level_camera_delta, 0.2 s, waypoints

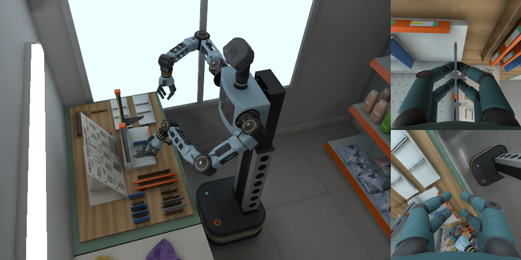R -137 1361 1544, -3 99 -13, 97 0 -24, 14, tips 18 -15 131, 19 15 131, -19 16 131, -19 -16 131. L -232 1496 1229, -58 80 -16, 25 0 -97, 0, tips 19 6 130, 19 -7 130, -19 -6 131, -19 7 131. Base. Camera 1611, 2 73 68, 100 -2 0

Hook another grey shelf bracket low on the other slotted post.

R500500500500500500499t500500500i500500500m500500500r500500500 L498497500501500494500t500483490i500527482m500529480r500471480 B500500500
